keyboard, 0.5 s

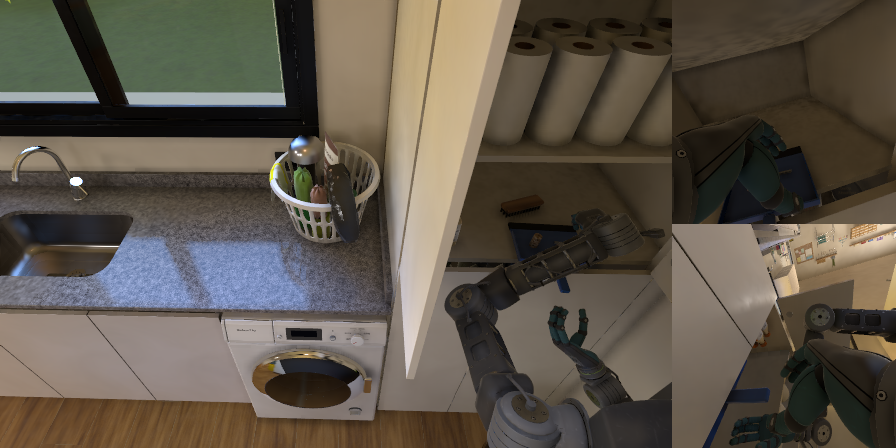R 615 925 594, 12 -66 75, -98 -20 -2, 56, tips 15 11 124, 21 82 125, 4 82 125, -13 83 122. L 672 771 725, 36 91 18, 4 18 -98, 68, tips 15 -5 125, 21 -88 125, 4 -89 126, -12 -88 122. Base. Camera 1112, -1 70 71, 100 1 0

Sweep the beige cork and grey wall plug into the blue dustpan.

R> d1 f8 s13
